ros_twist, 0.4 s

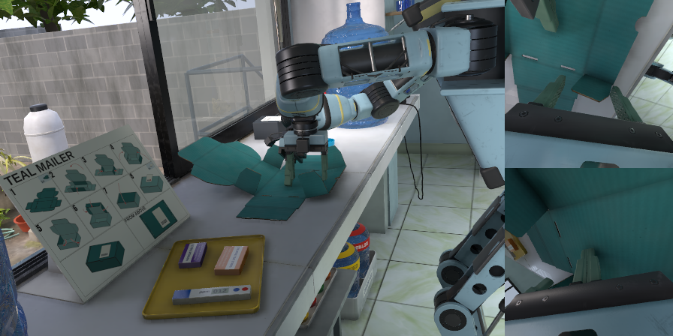R 539 46 18, 0 56 -83, 3 -83 -56, 0. L 451 121 70, 1 1 -100, -100 -6 -1, 80. Base. Camera 62 1327 524, 40 -86 -31, -92 -38 -11

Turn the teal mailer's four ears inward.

right_twist: {linear: {x: 0.000, y: 0.000, z: 0.000}, angular: {x: 0.00, y: 0.00, z: 0.00}}
right_gripper: {position: 0.005}
left_twist: {linear: {x: 0.090, y: 0.006, z: 0.038}, angular: {x: 0.02, y: -0.30, z: 0.00}}
left_gripper: {position: 0.066}
cmd_vel: {linear: {x: 0.000, y: 0.000}, angular: {z: 0.000}}
